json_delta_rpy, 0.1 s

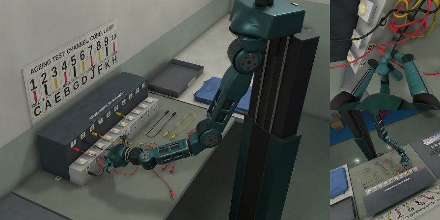R 495 -321 837, 36 -60 -72, -38 61 -70, 13, tips 0 29 104, 7 4 150, -7 4 150. Base. Camera 995 1006 2009, -43 -73 -53, -87 50 3

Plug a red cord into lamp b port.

{"arm": {"position": {"x": 2.4, "y": -3.2, "z": 0.4}, "rotation": {"roll": -0.6, "pitch": -0.7, "yaw": 0.1}, "grip": 0.00}}
